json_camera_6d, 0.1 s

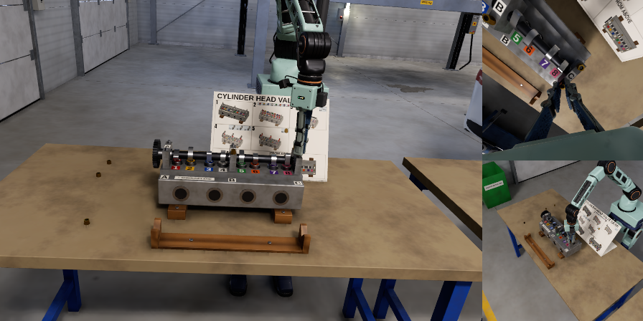R 167 -37 1085, -7 92 39, 48 -32 82, 12. Base. Camera 1387, 7 -92 -39
{"arm": {"position": [0.167, -0.037, 1.085], "rotation": [-0.877, -0.242, 0.415, 0.476, -0.316, 0.820], "gripper": 0.012}, "base": [0.000, 0.000, 0.000]}

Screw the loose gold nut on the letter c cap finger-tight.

{"arm": {"position": [0.167, -0.038, 1.085], "rotation": [-0.543, -0.364, 0.757, 0.837, -0.161, 0.523], "gripper": 0.007}, "base": [0.000, 0.000, 0.000]}
